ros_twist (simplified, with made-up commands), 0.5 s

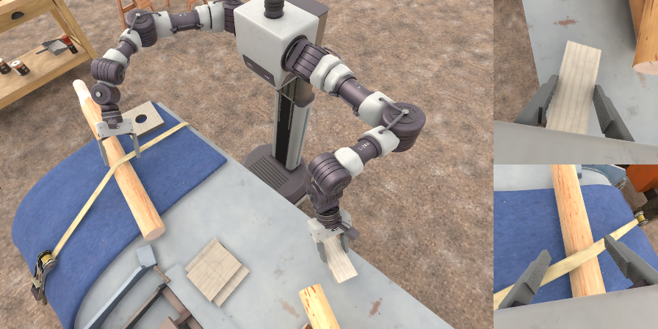R 739 -62 107, 38 59 -71, 91 -9 41, 98. L 420 656 64, 19 54 -82, 94 -33 0, 61. Camera 694 645 875, -30 -42 -85, -76 65 -6

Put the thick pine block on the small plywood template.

right_twist: {linear: {x: 0.000, y: -0.001, z: 0.000}, angular: {x: 0.00, y: 0.00, z: 0.00}}
right_gripper: {position: 0.098}
left_twist: {linear: {x: 0.128, y: -0.174, z: 0.002}, angular: {x: 0.00, y: 0.00, z: -1.03}}
left_gripper: {position: 0.049}
